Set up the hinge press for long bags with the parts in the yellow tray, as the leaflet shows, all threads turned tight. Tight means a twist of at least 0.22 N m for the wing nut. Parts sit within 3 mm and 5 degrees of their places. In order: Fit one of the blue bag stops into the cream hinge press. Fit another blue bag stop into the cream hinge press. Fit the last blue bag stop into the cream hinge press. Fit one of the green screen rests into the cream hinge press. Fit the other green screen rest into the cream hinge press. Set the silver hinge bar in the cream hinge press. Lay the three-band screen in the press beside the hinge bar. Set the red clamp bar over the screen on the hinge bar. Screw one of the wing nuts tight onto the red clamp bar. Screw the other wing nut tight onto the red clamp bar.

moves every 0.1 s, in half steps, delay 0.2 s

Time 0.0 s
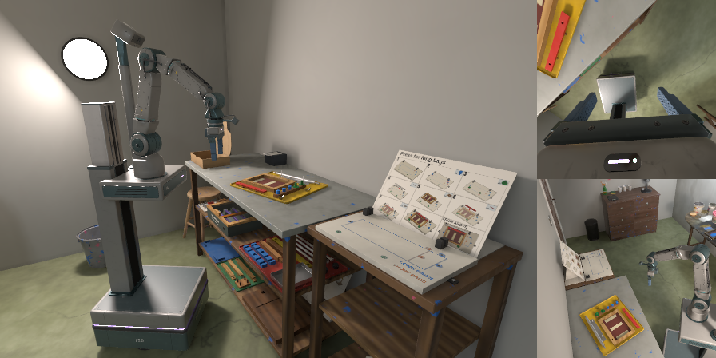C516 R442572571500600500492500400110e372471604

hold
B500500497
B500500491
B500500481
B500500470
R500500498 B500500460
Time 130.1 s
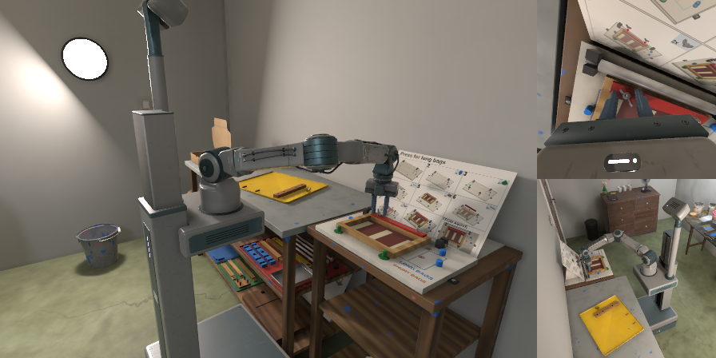C516 R603618518500600500584500445030e534545464

R497478503
R495462509500494500500
R481470535500474500497e502488507
R466488562500454500500e507500513
R457500578500444500500e512502519
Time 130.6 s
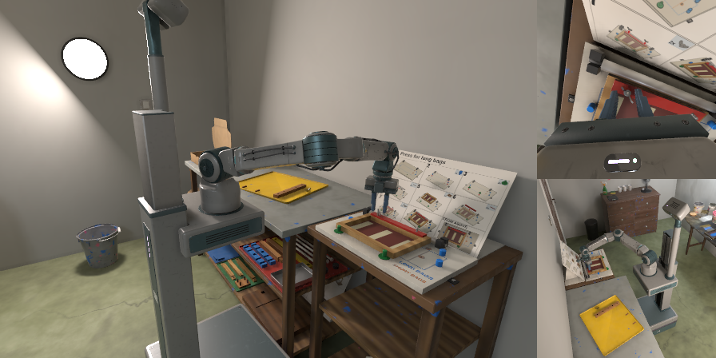C516 R602614518500600500584500446030e534542464

R456500582500440500500e514500526
R454500581500440500500e517500532
R454500581500440500500e517504532
R454498581500440500497e517504535
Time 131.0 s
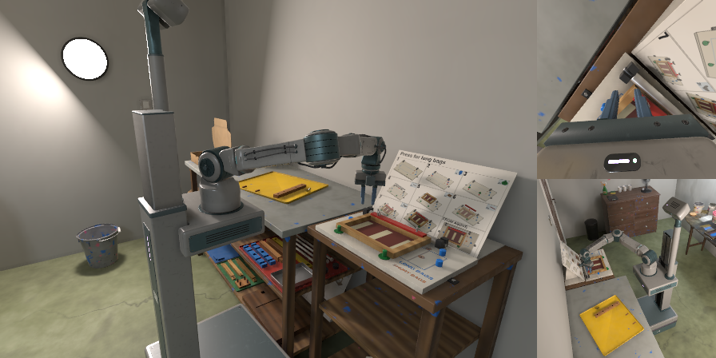C516 R594612533500600500598500481027e536542468

R456498582501440501500e518508539
R456500582500440503500e518506545
R456500582500440500500e518506548
R456500582500440500500e517506549
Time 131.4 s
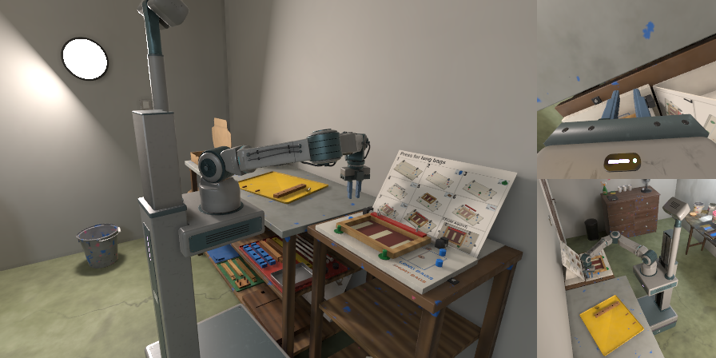C516 R585612550500600500597500524024e539543475

R454500581500440500500e517506555
R456500579500440500500e516506556
R457498580500440500500e514508558
R457498580501442501500e513510562
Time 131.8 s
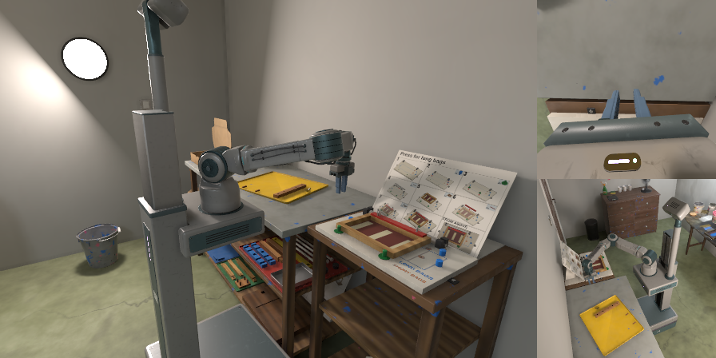C516 R576612567500600500577500564024e543544486

R456500582501442501500e512512566
R454500581500440500500e509510566
R454500581500440500500e506508569
R454500581500440500500e504508572
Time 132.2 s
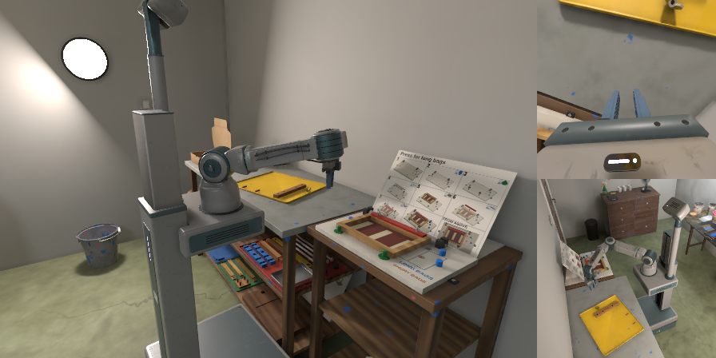C516 R567612584499600500543500590024e546546499

R457498581500440500500e501510572
R458500576500440500500
R460504572500442500500
R464510565500444500500
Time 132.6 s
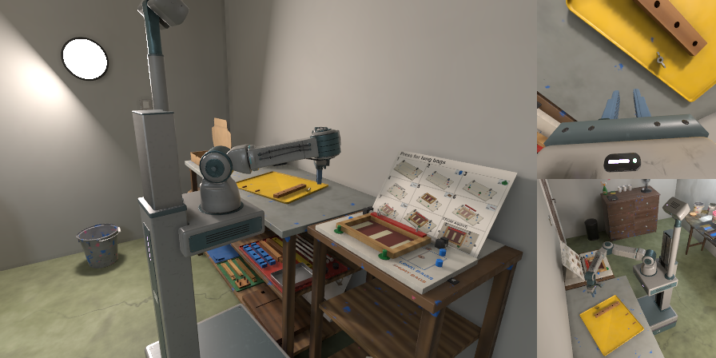C516 R557612601500600500500500600024e547548514

R471516557500448500500e493518554
R477528545501468501500e496526540
R483536530e498528528
R491526516
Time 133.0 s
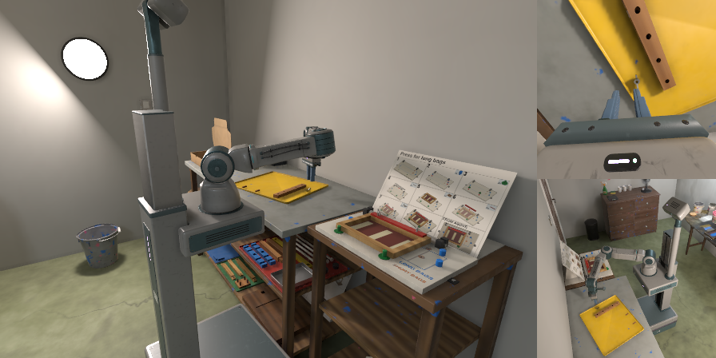C516 R549614615500600499460501592024e545550528

R497510506501500499500
hold
hold
hold
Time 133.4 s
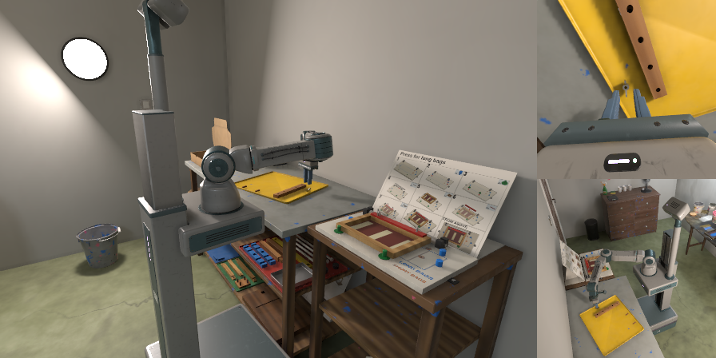C516 R547619620499600500456500590024e545553532

hold
R503518500500502500500
R503538500500504500500
R503546500
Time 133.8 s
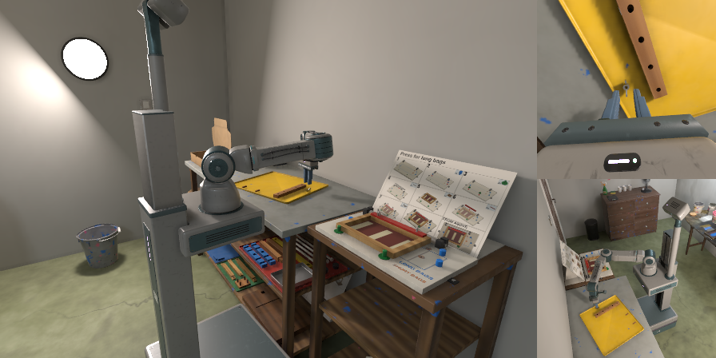C516 R547619619500600500456500590024e545553532

R500538500
R500524500e501518499
R500514500500500500476
hold
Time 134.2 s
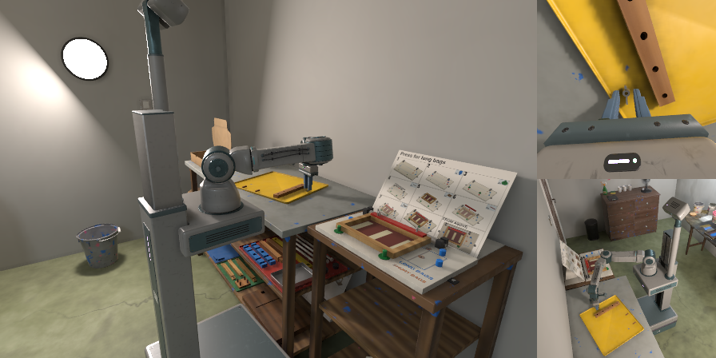C516 R548628620500600500457500590024e545557532

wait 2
R501498499
R501478499
R501452499
R504418490e498458490
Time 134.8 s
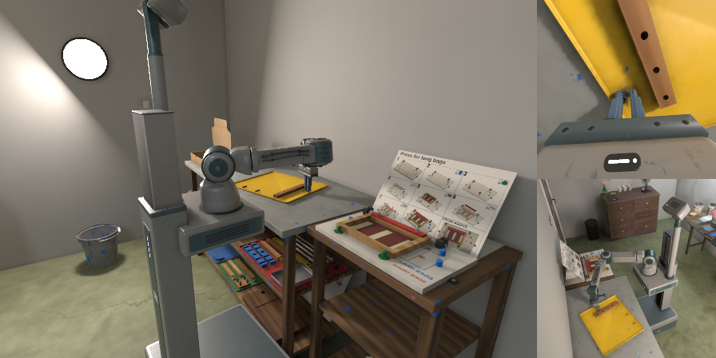C516 R548628620500600500457500590013e545558532

R512396478500502500500e499452475
R528404447499506501500e503454450
R544430418499510501500e505458425
R555464398500512500500e507478405
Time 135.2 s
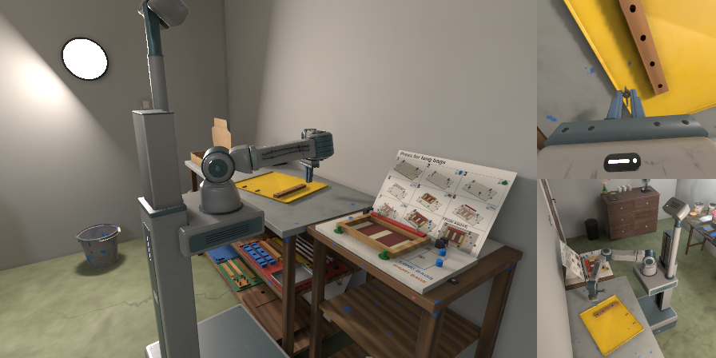C516 R549613617500600500458500591013e545550529

R560486389500512500500e504488399
R563500386499512501500e500498398
R563500386499512501500e494500401
R563500386499512499500e490502406
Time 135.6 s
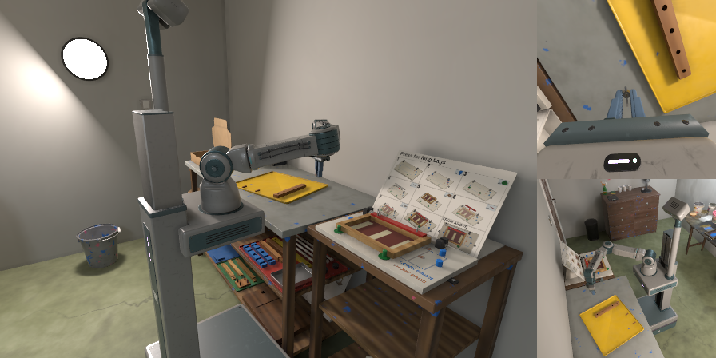C516 R560603598500600500465500594013e546545511

R563500386499512499500e486502410
R563500386500512500500e483506416
R562502388500512500500e479504420
R562500388500512500500e478500430
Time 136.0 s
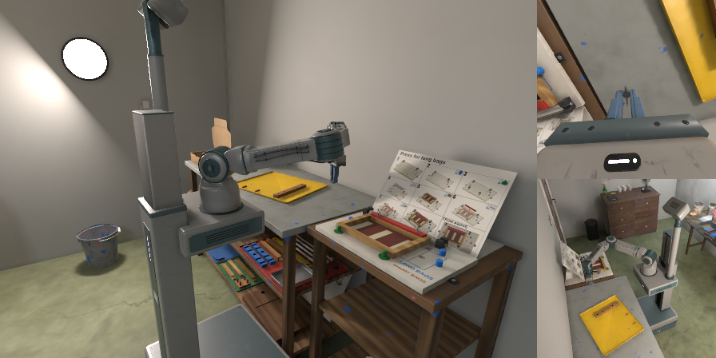C516 R573603574500600500473500596013e544545491

R562500388497512500500e478502438
R563500386497512500500e479506444
R563500386500512500500e477508445
R563498386500512500500e477506451
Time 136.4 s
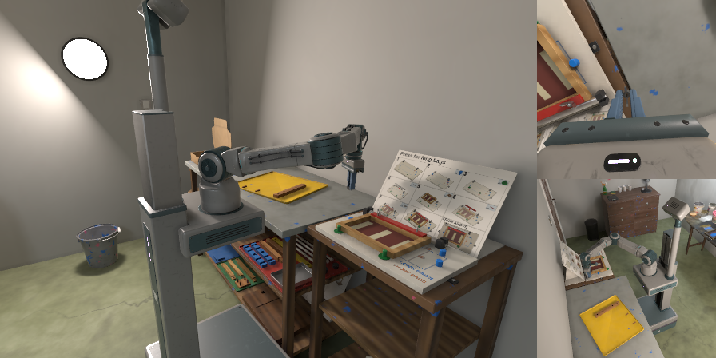C516 R586604550499600500482500598013e540546475

R562500388500512500500e480506460
R562502388499512499500e486506471
R563500386499514499500e488506478
R563500386499512499500e494508486
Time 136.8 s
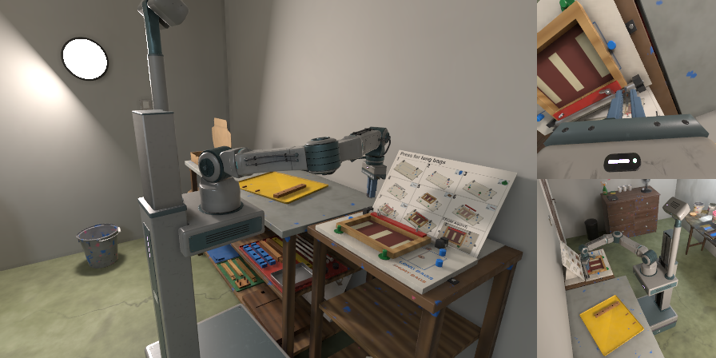C516 R599604526499600500490500600013e536547465

R563500386500512500500e498504496
R562500391500512500500e503504506
R559498396499514499500e512508517
R547500418499510499500e512510519
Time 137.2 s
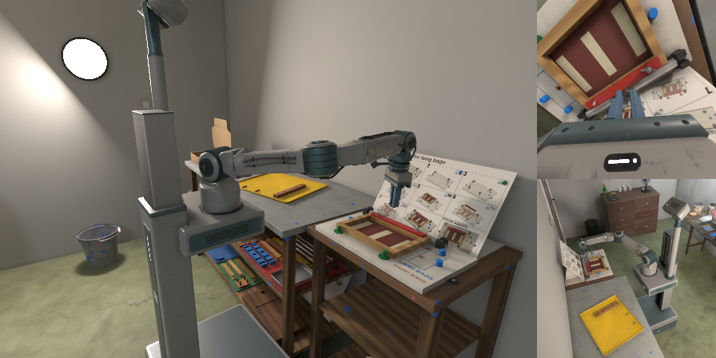C516 R612604502499600500500500600013e534549462

R532502442e510508518
R518500473
hold
hold
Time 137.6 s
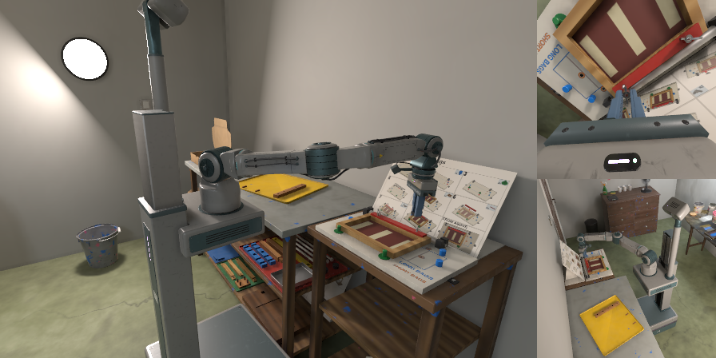C516 R622604484499600500507500600013e536551466

hold
R500518500
R500534500
R500544500
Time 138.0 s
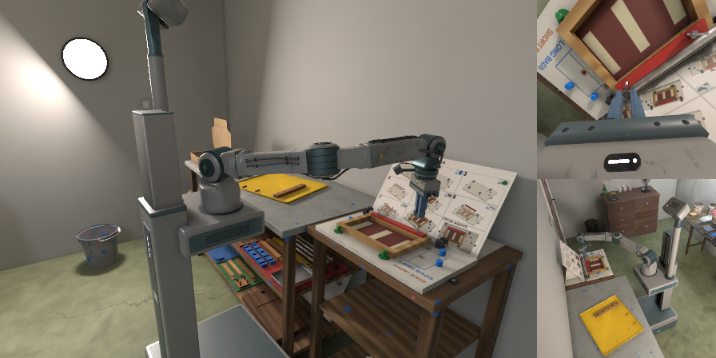C516 R623604483499600500506500600013e537551467

R501540501
R499530501
R499518501
R500516500
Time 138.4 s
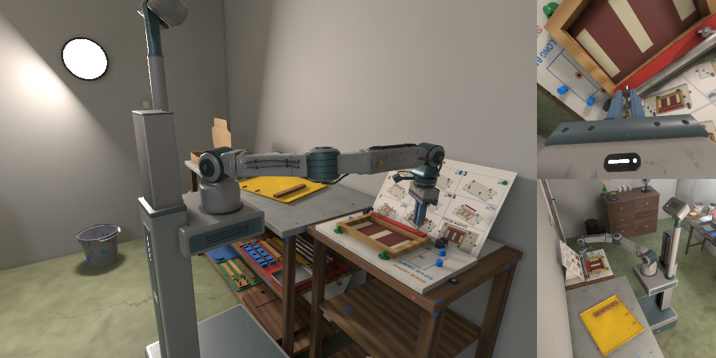C516 R623612483499600500506500600013e537554466

R500520500
hold
R500504500
hold
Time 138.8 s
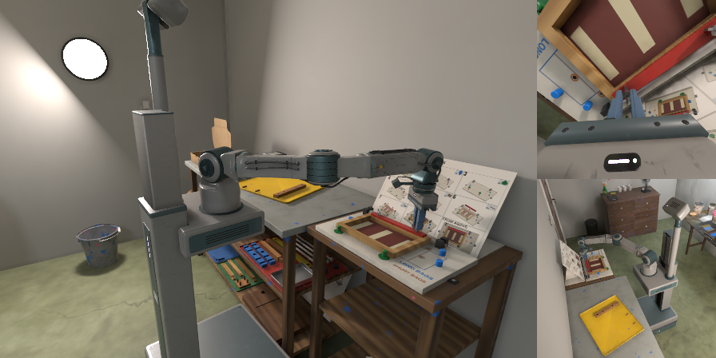C516 R623616483499600500506500600013e537556465

hold
R500504500500524500500e503508500
R500504500500550500500
R500504500500580500500
R500504500500602500500e500498500
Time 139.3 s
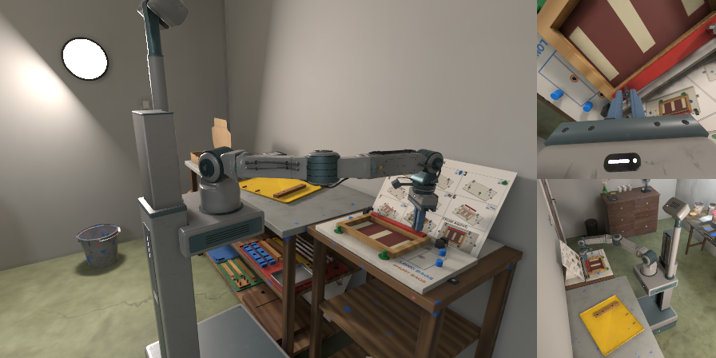C516 R623616483499600500512500599013e537557465

R500504500500614500500
R500504500500618500500e499502499
R500504500500618500500
R500504500500618500500e499500499
